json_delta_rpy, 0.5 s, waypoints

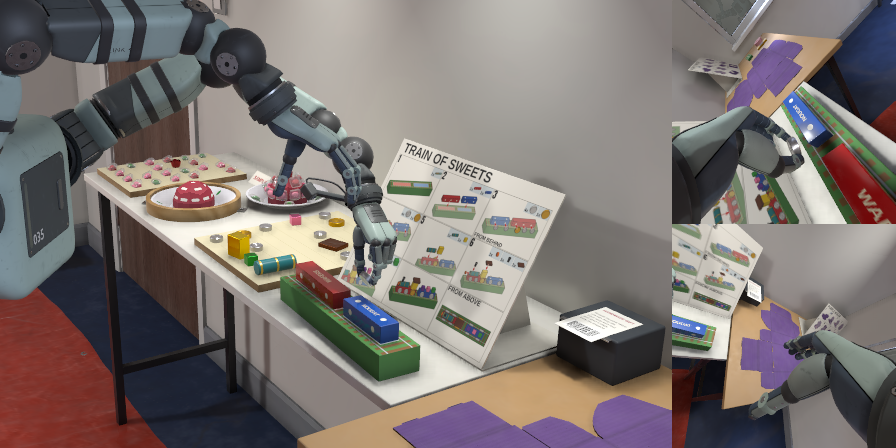R 550 -89 328, 0 0 -100, 100 0 0, 81, tips 13 -10 103, 18 89 104, 3 90 105, -11 90 102. L 597 171 107, -8 -5 -100, -64 77 1, 13, tips 13 -21 104, 12 -56 105, 6 -37 55, -8 -35 49. Base. Camera 729 -1238 685, -12 94 -33, 99 13 1

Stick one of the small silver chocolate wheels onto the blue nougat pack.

{"right": {"position": {"x": 0.2, "y": -0.3, "z": -0.1}}, "left": {"position": {"x": 60.7, "y": -72.1, "z": -22.5}, "rotation": {"roll": -5.5, "pitch": 6.3, "yaw": -4.0}, "grip": 0.00, "thumb": {"thumb_x": 0.8, "thumb_y": -8.4, "thumb_z": -1.7}, "index": {"index_x": 1.1, "index_y": 7.8, "index_z": -1.8}, "middle": {"middle_x": -0.1, "middle_y": 0.0, "middle_z": 0.4}, "ring": {"ring_x": 0.0, "ring_y": 0.0, "ring_z": -0.1}}, "base": {"forward": -0.1, "left": 0.0, "turn_left": 0.0}}
